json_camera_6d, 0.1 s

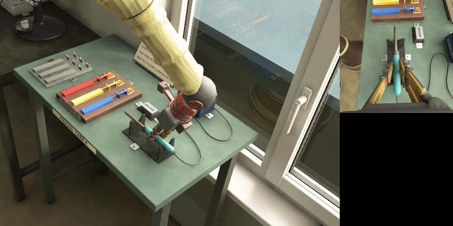R -43 66 1195, -41 42 81, 72 -40 57, 21. Base. Camera 882, 10 -75 -65
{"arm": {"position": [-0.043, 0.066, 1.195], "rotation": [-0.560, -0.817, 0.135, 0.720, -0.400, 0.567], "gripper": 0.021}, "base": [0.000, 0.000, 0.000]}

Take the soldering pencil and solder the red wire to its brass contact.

{"arm": {"position": [-0.043, 0.061, 1.191], "rotation": [-0.561, -0.816, 0.136, 0.720, -0.401, 0.566], "gripper": 0.000}, "base": [0.000, 0.000, 0.000]}
